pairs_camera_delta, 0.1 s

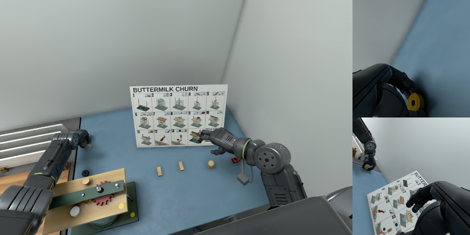R 106 95 563, -32 34 88, -68 -73 3, 42, tips 13 12 105, 20 67 106, 5 66 105, -8 34 55, -18 33 50. L -456 124 824, -24 62 75, 7 78 -62, 25, tips 13 -19 105, 20 -56 105, 5 -57 105, -8 -34 56, -18 -33 50. Base. Camera 739, 0 -62 -79

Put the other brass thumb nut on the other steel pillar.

R: position x=+0 y=+0 z=+0 rotation rx=+0.0 ry=+0.1 rz=-0.1 grip=+1 thumb thumb_x=+0 thumb_y=+0 thumb_z=+0 index index_x=+0 index_y=+0 index_z=+0 ring ring_x=+0 ring_y=+0 ring_z=+0 little little_x=-1 little_y=+0 little_z=-1 | L: position x=+0 y=-1 z=-1 grip=-16 thumb thumb_x=+1 thumb_y=-11 thumb_z=-2 index index_x=-1 index_y=+4 index_z=+0 middle middle_x=+0 middle_y=+5 middle_z=-1 ring ring_x=+0 ring_y=+0 ring_z=-3 little little_x=+1 little_y=+0 little_z=-2 | base forward=+0 left=+0 turn_left=+0.0
